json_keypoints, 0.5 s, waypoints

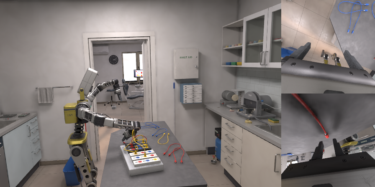R 401 -321 41, -42 58 -70, -81 -58 0, 32. L 418 240 287, 24 0 -97, 8 -100 2, 110. Base. Camera 270 -1954 679, 17 97 -15, 98 -17 -4
{"right": {"points": [450.8, -390.3, 125.3, 421.8, -306.0, 41.0, 379.9, -336.1, 41.1]}, "left": {"points": [389.5, 240.3, 403.5, 423.7, 175.4, 288.4, 413.0, 305.0, 285.7]}, "base": [0.0, 0.0, 0.000]}

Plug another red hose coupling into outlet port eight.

{"right": {"points": [449.6, -390.2, 99.8, 421.9, -306.2, 14.7, 379.7, -335.9, 14.7]}, "left": {"points": [389.4, 240.3, 403.5, 423.6, 175.5, 288.4, 412.9, 305.0, 285.7]}, "base": [0.1, 0.0, 0.000]}
